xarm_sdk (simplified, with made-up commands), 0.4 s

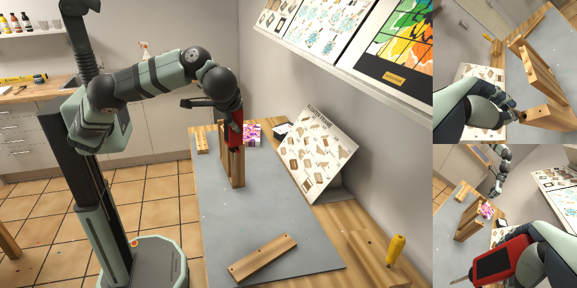R 513 -351 473, 4 14 -99, 34 93 15, 25, tips -16 18 97, 20 50 103, 8 61 105, -10 61 102. L 554 157 279, 0 0 -100, -54 84 0, 2, tips 13 -33 105, 20 -48 105, 6 -48 105, -8 -34 54. Base. Camera 447 -993 816, 4 85 -53, 99 -8 -7
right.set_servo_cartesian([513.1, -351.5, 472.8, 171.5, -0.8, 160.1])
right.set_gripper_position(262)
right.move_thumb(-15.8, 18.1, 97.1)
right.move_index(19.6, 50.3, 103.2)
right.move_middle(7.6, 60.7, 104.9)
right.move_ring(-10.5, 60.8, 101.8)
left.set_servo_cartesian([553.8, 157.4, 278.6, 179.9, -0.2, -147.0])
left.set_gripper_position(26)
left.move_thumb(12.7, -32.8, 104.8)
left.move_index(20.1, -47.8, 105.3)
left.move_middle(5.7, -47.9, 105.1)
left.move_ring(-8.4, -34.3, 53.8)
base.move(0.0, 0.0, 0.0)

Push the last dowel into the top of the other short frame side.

right.set_servo_cartesian([512.7, -352.1, 473.7, 171.5, -0.7, 160.1])
right.set_gripper_position(100)
right.move_thumb(9.8, 64.2, 77.9)
right.move_index(16.4, 29.1, 92.0)
right.move_middle(5.5, 45.9, 99.9)
right.move_ring(-8.8, 52.7, 99.7)
left.set_servo_cartesian([553.3, 157.2, 278.4, 180.0, -0.2, -147.0])
left.set_gripper_position(0)
left.move_thumb(12.2, -34.3, 104.3)
left.move_index(19.9, -47.3, 105.0)
left.move_middle(5.6, -46.7, 104.6)
left.move_ring(-8.4, -34.3, 53.9)
